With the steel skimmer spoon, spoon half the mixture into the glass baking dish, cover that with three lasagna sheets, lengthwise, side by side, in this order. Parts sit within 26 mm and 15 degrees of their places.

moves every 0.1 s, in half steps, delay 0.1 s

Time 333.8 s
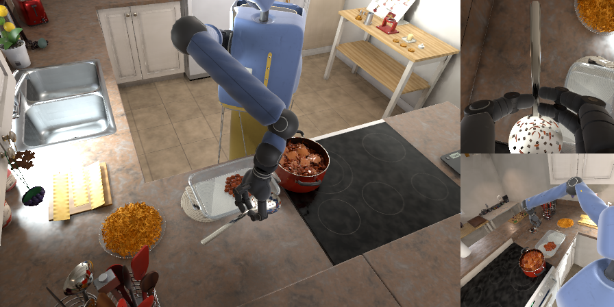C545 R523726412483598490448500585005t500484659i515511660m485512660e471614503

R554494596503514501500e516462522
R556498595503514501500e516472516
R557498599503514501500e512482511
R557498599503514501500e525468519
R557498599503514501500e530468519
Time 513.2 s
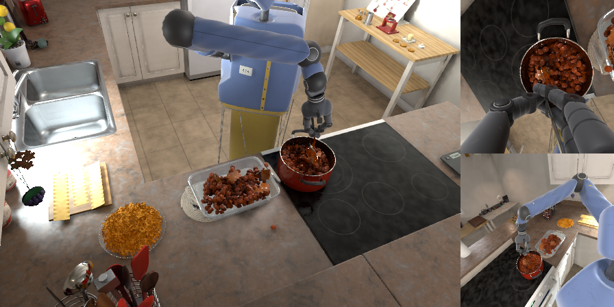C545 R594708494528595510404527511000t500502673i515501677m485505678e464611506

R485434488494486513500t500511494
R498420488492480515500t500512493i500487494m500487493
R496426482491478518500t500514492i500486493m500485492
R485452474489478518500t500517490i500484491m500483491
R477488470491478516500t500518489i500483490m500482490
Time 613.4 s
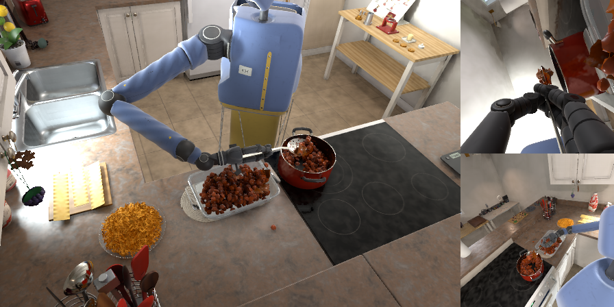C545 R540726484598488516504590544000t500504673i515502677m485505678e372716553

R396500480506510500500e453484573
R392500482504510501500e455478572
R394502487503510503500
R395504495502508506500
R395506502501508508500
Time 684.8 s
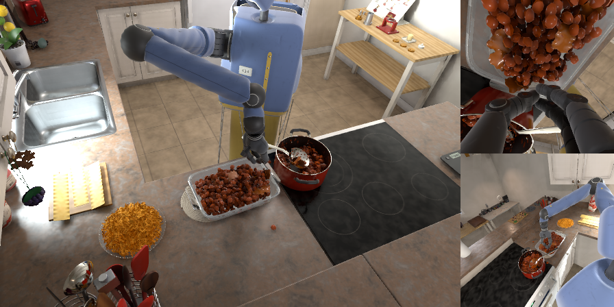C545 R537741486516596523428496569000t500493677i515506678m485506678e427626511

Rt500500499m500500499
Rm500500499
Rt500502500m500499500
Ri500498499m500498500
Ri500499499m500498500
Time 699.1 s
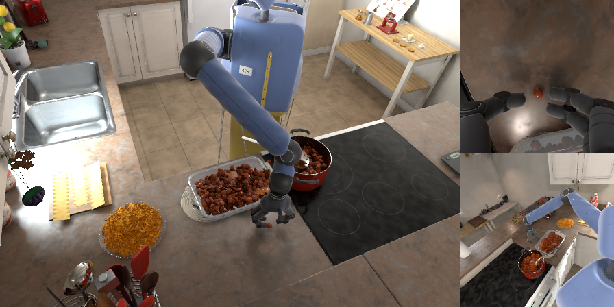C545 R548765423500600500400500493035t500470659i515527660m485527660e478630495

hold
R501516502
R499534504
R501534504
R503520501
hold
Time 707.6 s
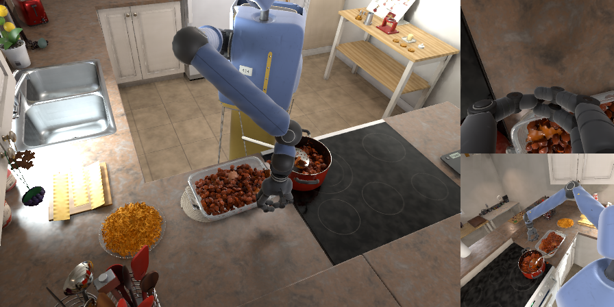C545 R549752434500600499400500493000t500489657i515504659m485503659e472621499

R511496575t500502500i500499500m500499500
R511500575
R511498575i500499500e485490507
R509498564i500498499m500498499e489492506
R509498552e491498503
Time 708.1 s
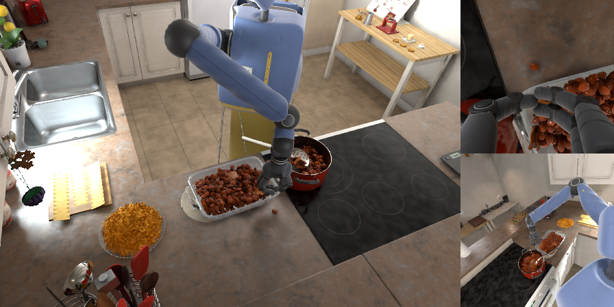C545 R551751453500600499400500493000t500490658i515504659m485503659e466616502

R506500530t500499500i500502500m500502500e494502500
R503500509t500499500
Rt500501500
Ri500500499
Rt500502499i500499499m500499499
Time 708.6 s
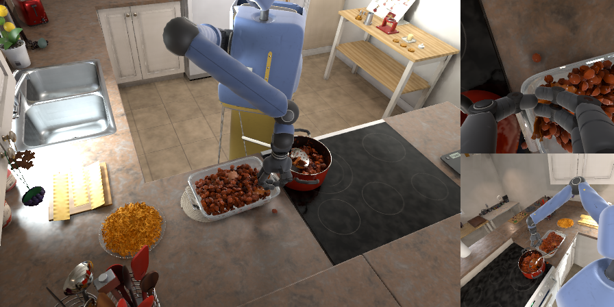C545 R552752458500600500400500493000t500490658i515505659m485505659e465615503

hold
Ri500499500
hold
Rt500499500i500500501m500501500
hold
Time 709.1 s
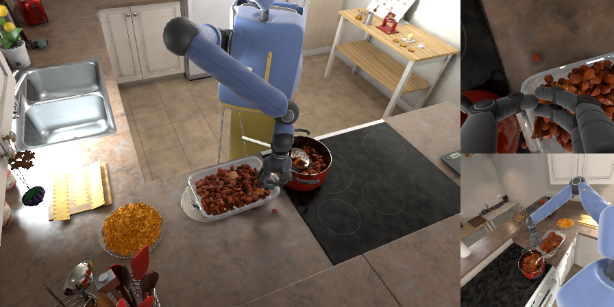C545 R552752458500600500400500493000t500490657i515505659m485505659e465615503

hold
Rt500502499i500499499m500499499
Rm500499500
hold
Rt500501500m500499500
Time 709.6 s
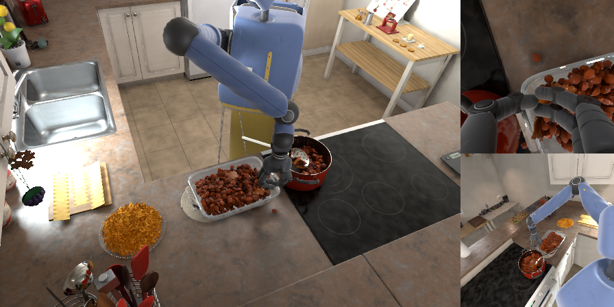C545 R552752458500600500400500493000t500491657i515505659m485505659e465615503

Rt500500501i500501500m500500501
Ri500501500m500500501
Ri500500501m500499500
Rt500501499i500498500m500499499
Ri500498499
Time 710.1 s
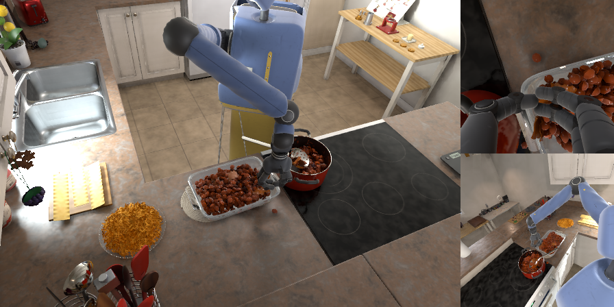C545 R552752458500600500400500493000t500490658i515506660m485505660e465615503

Ri500499499
Rt500499500
hold
hold
Rt500501500
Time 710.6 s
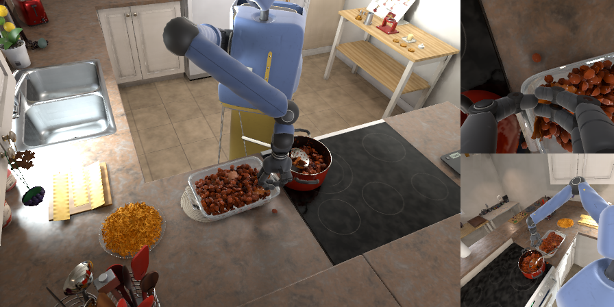C545 R552752458500600500400500493000t500490658i515505659m485505659e465615503

Rt500502499
hold
hold
Rt500499500
hold
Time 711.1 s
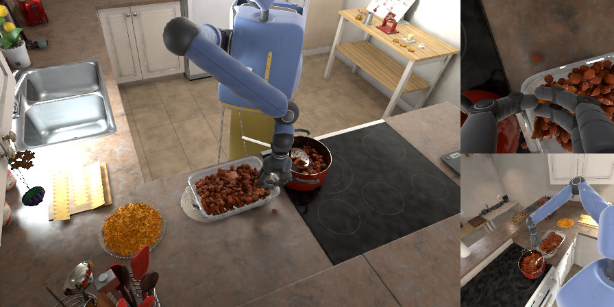C545 R552752458500600500400500493000t500490657i515505659m485505659e465615503

hold
Rt500501500
hold
hold
hold
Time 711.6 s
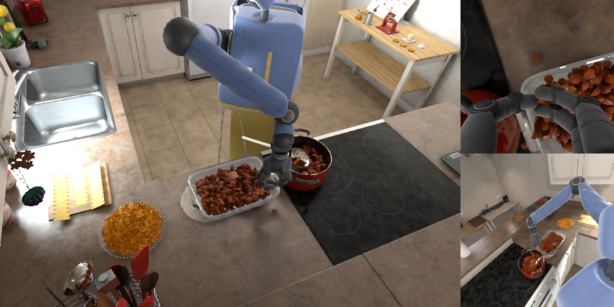C545 R552752458500600500400500493000t500490658i515505659m485505659e465615503

R500496487500488500500
R498492469500474500500t500496500i500505500m500505500
R499490458500466500500t500488501i500512501m500512501
R501492453500464500500t500482503i500521501m500521501
R507498453500464500500t500485501i500518501m500518501
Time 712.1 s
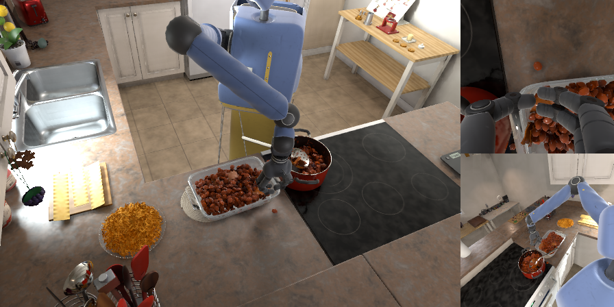C545 R551751451500600500404500474007t500483658i515512660m485512660e467614503

R514502455498462501500
R519506458498464501500i500505500m500505500
R521512463498468501500
R514534478498478501500
R509554495500488500500
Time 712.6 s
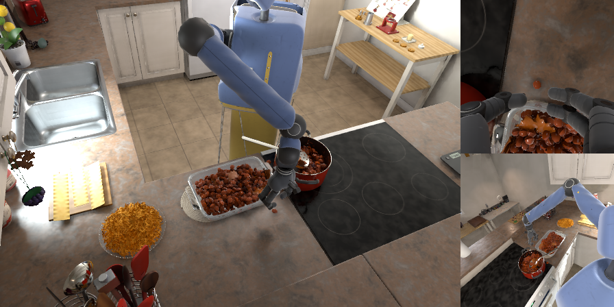C545 R555753440500600500417500444034t500471659i515527660m485527660e477615502

R505560503
R504554505
R504530505
R502508506497500499500
hold
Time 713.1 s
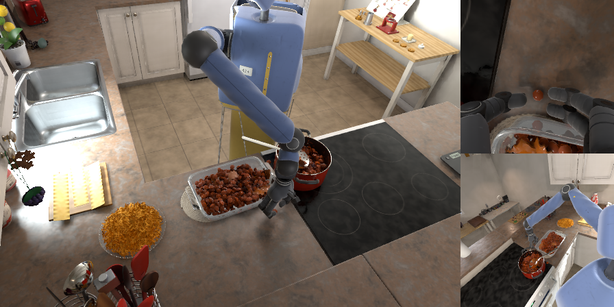C545 R555766440500600501419500442034t500471659i515527660m485527660e479623497

hold
R502498499
hold
R503506501
R504522505
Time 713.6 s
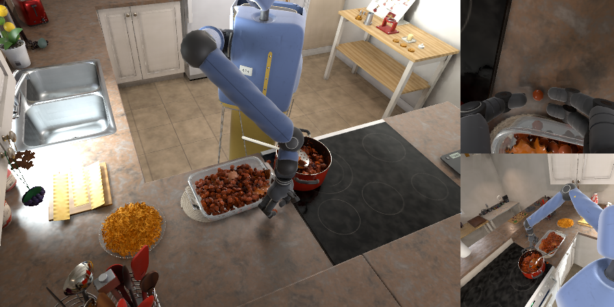C545 R555766440500600500419500442034t500471659i515527660m485527660e479623498

R504530507
R502524506
R501512502
R501504502
hold
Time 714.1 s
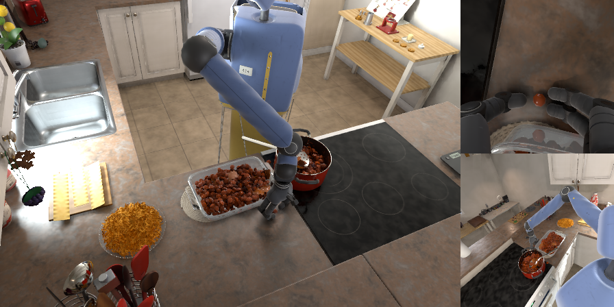C545 R555772441500600500419500442034t500471659i515527660m485527660e479626496

hold
Rt500507500i500496500m500496500
Rt500508500i500488500m500488500
R503502501
Ri500495500m500495500
Ri500497500m500497500
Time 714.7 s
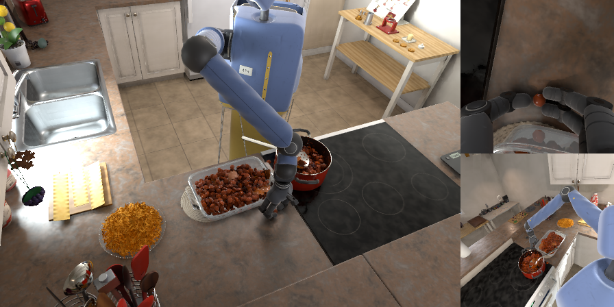C545 R555772441500600500419500442016t500478658i515517660m485517660e479627496

Rt500501500
Rt500503500
Rt500504500
Rt500501500
Ri500499500m500499500
Rt500499500
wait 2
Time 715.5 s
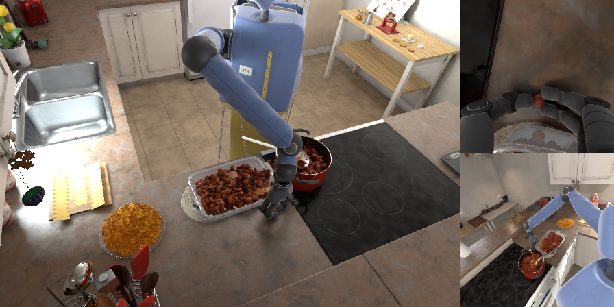C545 R555772440500600500419500442011t500482658i515515659m485515659e479627496

R503494503
R503486503
R503476501i500499500m500499500
R500468500t500501500
R502456499i500500501m500500501
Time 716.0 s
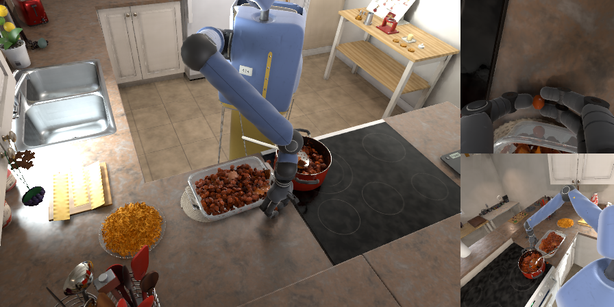C545 R556769441500600500419500442011t500481658i515514659m485514659e479625497

R503446501t500502500i500500501m500500501
R503438501i500501500m500501500
R500442506t500502501e501466516
R494458525t500502501
R486480545
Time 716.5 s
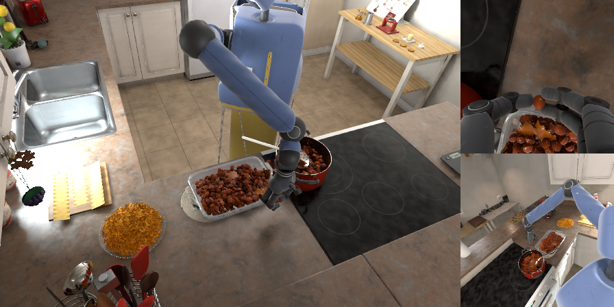C545 R555755441500600500419500442010t500483659i515515660m485516660e478616501

R480492553t500502500
R481498555m500499500
R483500550t500501499
R487500542
R495498523i500499500
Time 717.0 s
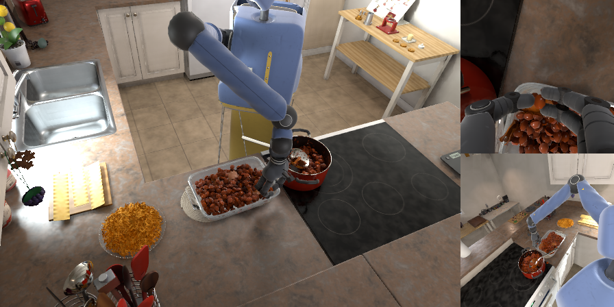C545 R550754455501600499419500442009t500484659i515515660m485516660e469611504

R501498508m500499500
hold
Rt500500499
Rm500499500
hold
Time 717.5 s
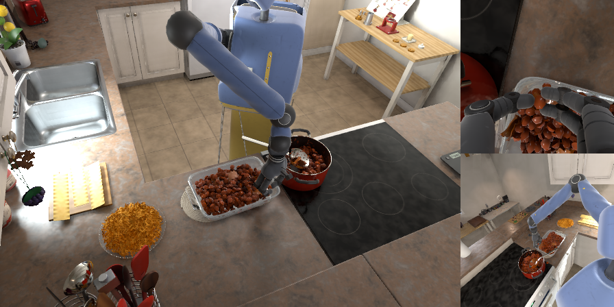C545 R549754456500600500419500442009t500484658i515515660m485515660e467611505

hold
hold
hold
hold
hold
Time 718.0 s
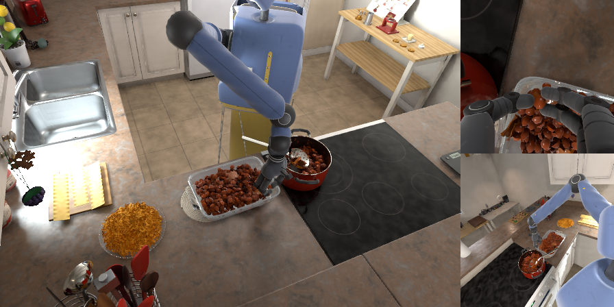C545 R549754456500600500419500442009t500484658i515515660m485515660e467611505

Rt500500501
hold
hold
hold
Rt500500499m500499499
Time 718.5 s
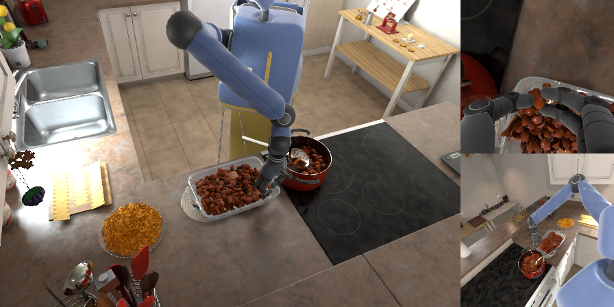C545 R549754456500600500419500442009t500483659i515515660m485515660e467611505

hold
hold
hold
Rt500501500
hold
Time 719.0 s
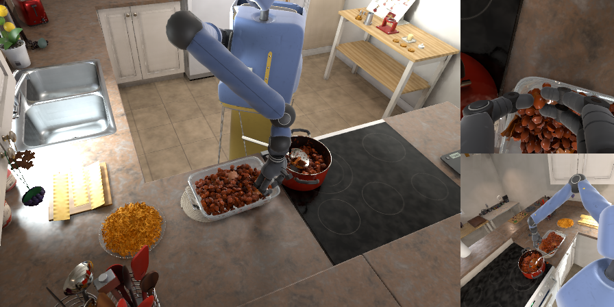C545 R549754456500600500419500442009t500483659i515515660m485514660e467611505

Rm500501500
hold
hold
hold
Rt500501499
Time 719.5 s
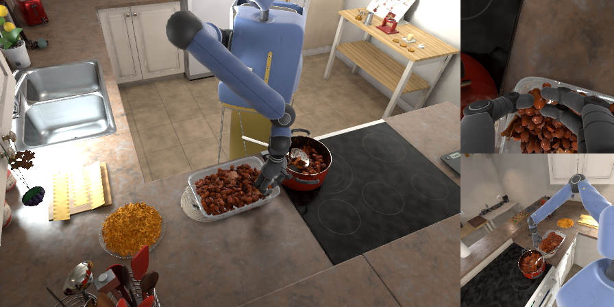C545 R549754456500600500419500442009t500483659i515515660m485515660e467611505

Rm500499501
hold
Rt500501500
hold
hold
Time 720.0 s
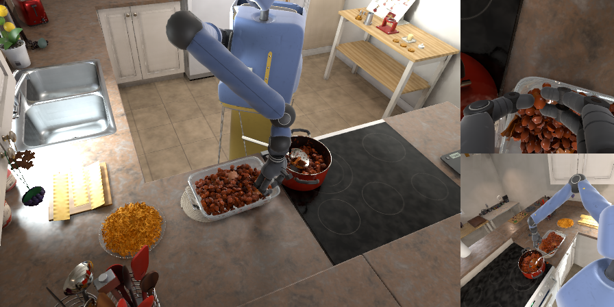C545 R549754456500600500419500442009t500484658i515515660m485515661e467611505

Rm500499499
hold
hold
R512502504
R515504506
hold
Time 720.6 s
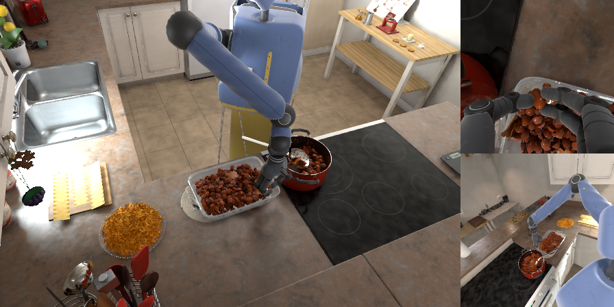C545 R550754457500600500419500442008t500484658i515515660m485515660e468611505

hold
Rt500500501
Rt500499500m500500499
Rt500500499
Rt500500499
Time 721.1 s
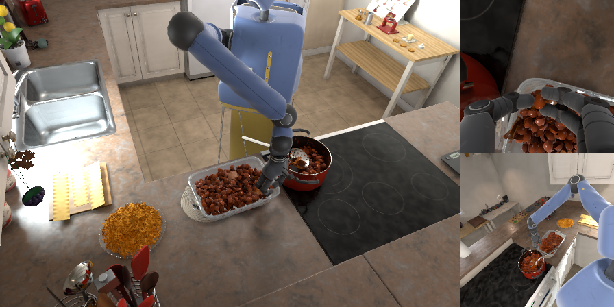C545 R551754457500600500419500442009t500483659i515515660m485515660e468611504

hold
hold
Rt500501500m500500501
hold
hold
hold
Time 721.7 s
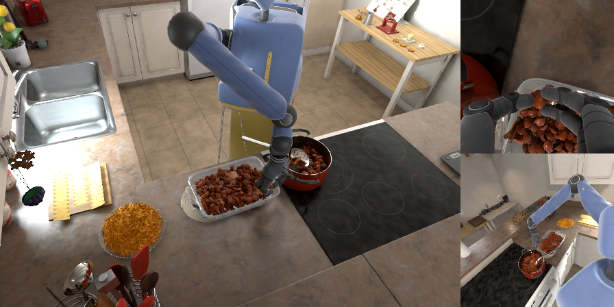C545 R551754457500600500419500442009t500483658i515515660m485515660e468611504

hold
hold
hold
hold
hold
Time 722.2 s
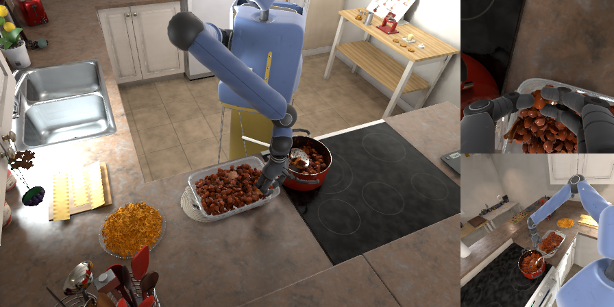C545 R551754457500600500419500442009t500484658i515515660m485515660e468611504

hold
hold
Rm500499499
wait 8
Rm500500501
Rt500500501i500500499
hold
hold
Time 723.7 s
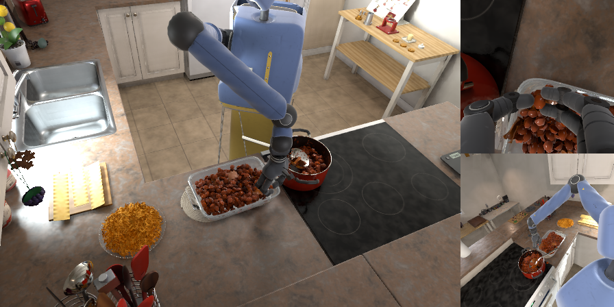C545 R551754457500600500419500442009t500483659i515515660m485515661e468611504

Rt500495499i500505500m500505499
Rt500489499i500512500m500511499
Ri500513500m500511499
Rt500495500i500506501m500506500
Ri500500501
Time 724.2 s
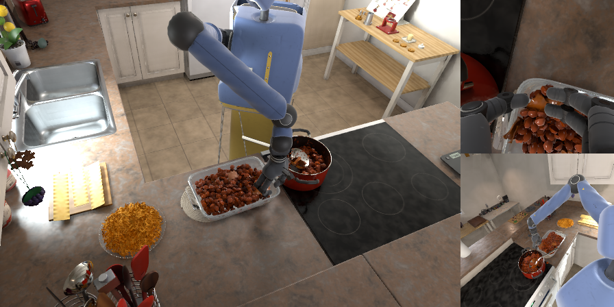C545 R551754457500600500419500442030t500473659i515526659m485525660e468611504

Rt500501500m500499500
hold
hold
hold
hold
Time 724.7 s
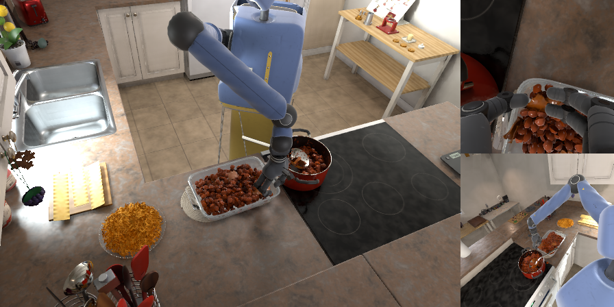C545 R551754457500600500419500442028t500474659i515525660m485525660e468611504

R500462500500496500500t500496500i500504500m500504501
R496426499500492500500t500489502i500512503m500512504
R494400508500488500500t500486509i500520515m500520516
R495400523501484502500t500477517i500523516m500523516
R503422554501480502500t500474515i500525512m500525512
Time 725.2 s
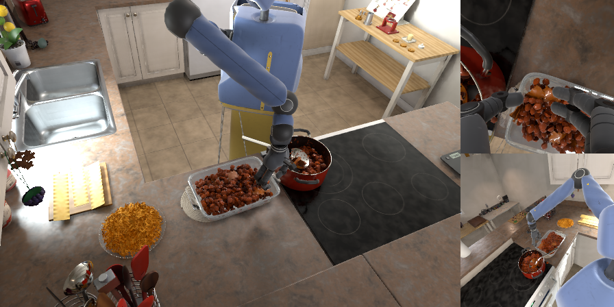C545 R550739458501600500423500436056t500462665i515540670m485540671e466603510

R512450585500476500500m500516504
R516476602500476500500t500490502e489464531
R518486610503476501500m500503500
R520492614503476501500t500499499
R521494611502478499500
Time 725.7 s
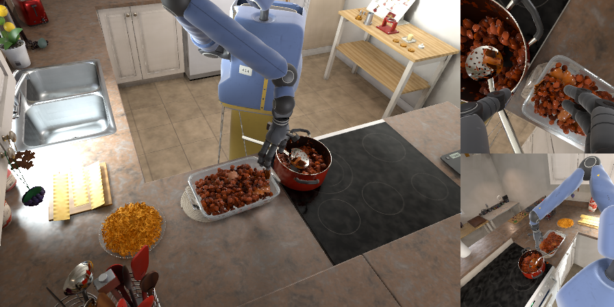C545 R552729482500600499438499421099t500439677i515560678m485560678e463590520

R521496611502478499500e501482516
R523500611503478501500
R528504613503480501500
R530508612503482501500
R531510610502484499500e528492501
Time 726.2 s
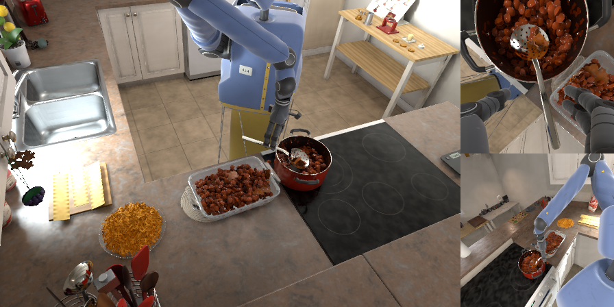C545 R559729514500600499456499410100t500438677i515560678m485560678e467584525

R529510604502484499500e532492502
R526508590504486499500e529496499
R521506569504490499500e522500497
R513504538e509504497
R506500513502498499500e501506496
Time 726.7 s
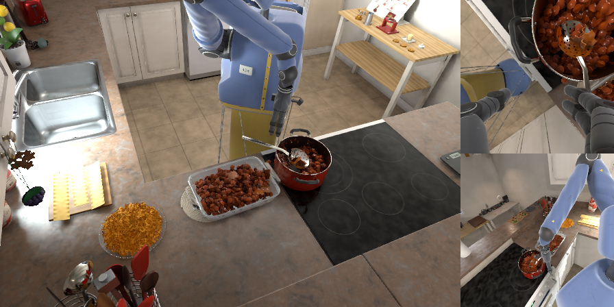C545 R564732534500600499466499406100t500438676i515560678m485560678e474582526

R501498502e494506496
Re494506496
hold
hold
Rt500497500i500503500m500503500
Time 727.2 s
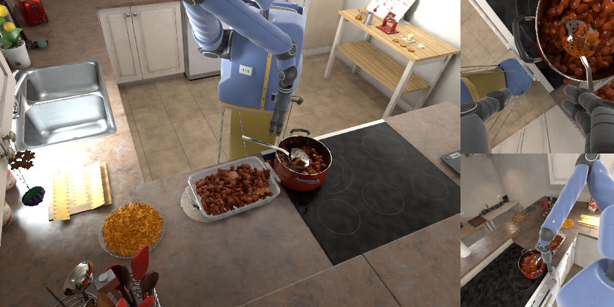C545 R564732535500600500466500406100t500438676i515560678m485560678e474582525

Rt500489500i500511500m500511500
Rt500480500i500519500m500518500
Rt500475500i500524500m500524500
Rt500483501i500520500m500520500
Rt500493501
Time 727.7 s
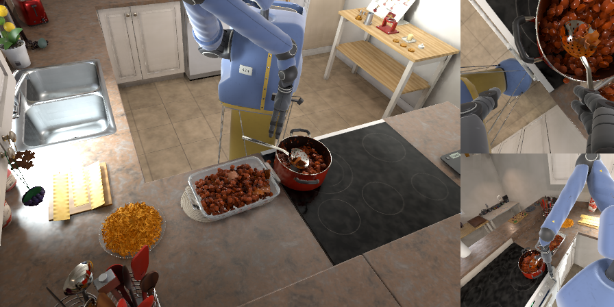C545 R564732535500600500466500406146t500414677i515583678m485583678e474582525

Rt500495500
hold
Rt500498499
hold
R503516501
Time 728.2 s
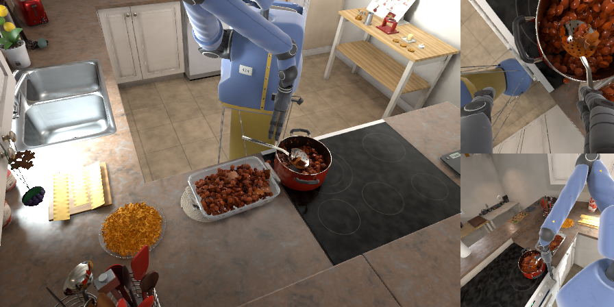C545 R564732535500600500466500406152t500408677i515591678m485590678e474582525

R503542501
R503562503
R504568501e534542463
R503572501
R503572503
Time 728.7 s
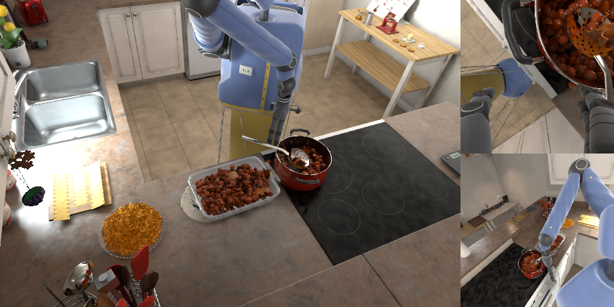C545 R564748534500600500466500406152t500408677i515591678m485590678e482592516

R501564504
R501554502
R501534502
hold
R503500503
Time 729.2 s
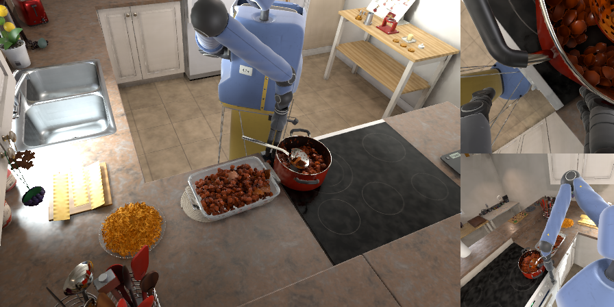C545 R564760534500600500466500406152t500408677i515591678m485590678e487601509

hold
hold
hold
hold
hold
hold
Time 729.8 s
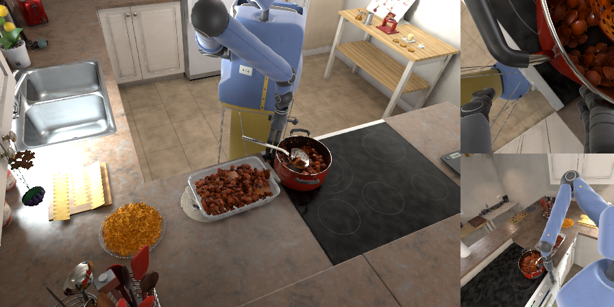C545 R564760535500600500466500406152t500408677i515591678m485590678e487602509

hold
hold
R496506493
R491512486
R491512480e488506496
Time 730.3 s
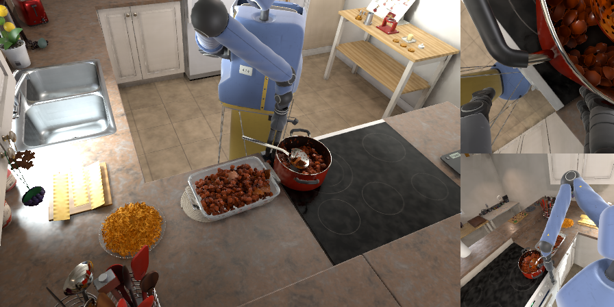C545 R564760534500600500466500406152t500408677i515591678m485590678e487602509

R490506478e489502499
R493500479e485502501
R495500479e482506498
R496504482e488510496
R497508486
